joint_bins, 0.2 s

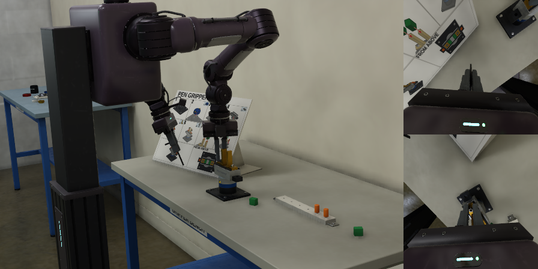R joints 93 5 -118 98 -62 -1 -62, 379 18 115, -1 0 -100, 90 -44 -1, 9. L joints 79 84 -120 133 -36 -25 -100, 321 235 110, 25 -23 -94, -65 -76 1, 5. Torso joints 829. Base. Camera -551 -1636 621, 45 86 -22, 88 -47 -5

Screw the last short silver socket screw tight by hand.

125 129 132 127 123 124 155 0 128 128 128 128 128 128 128 1 128 128 128 128
